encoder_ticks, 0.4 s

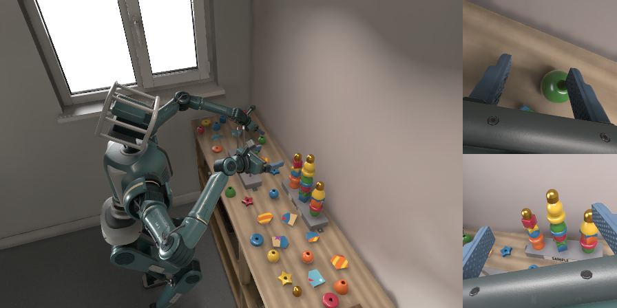R joints 146 75 -114 118 -99 43 36, 509 -269 401, 90 33 -27, 34 -94 0, 110. L joints 102 38 -121 67 -109 40 56, 715 332 77, 69 12 -72, 17 -98 0, 62. Torso joints 294. Base. Camera 111 -1122 1166, 22 75 -63, 95 -30 -3
3709,2899,751,3394,917,2540,2454,110,3205,2480,673,2813,808,2502,2687,62,294,0,0,2048

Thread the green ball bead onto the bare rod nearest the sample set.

3710,2898,752,3393,918,2541,2454,110,3225,2482,660,2831,838,2485,2647,62,293,0,0,2048
